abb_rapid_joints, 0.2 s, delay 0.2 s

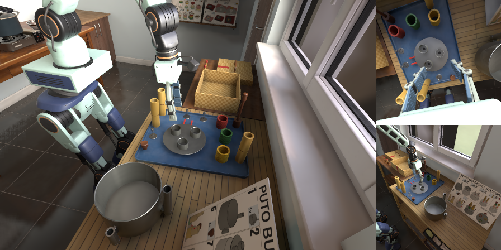R joints 0 27 -20 111 20 38 -35, 502 -127 198, 13 1 -99, 4 -100 0, 76. Torso joints 404. Base. Camera 634 -643 586, -12 75 -66, 98 20 6
MoveAbsJ [-0.1,27.4,-20.3,110.7,19.8,37.7,-35.1], vmax, fine, tool0;
g_MoveTo 75.8;
Set_torso [404.4];
Set_base [0.0,0.0,0.0];

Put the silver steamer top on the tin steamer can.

MoveAbsJ [7.1,38.3,-12.1,108.7,27.1,24.9,-43.2], vmax, fine, tool0;
g_MoveTo 62.5;
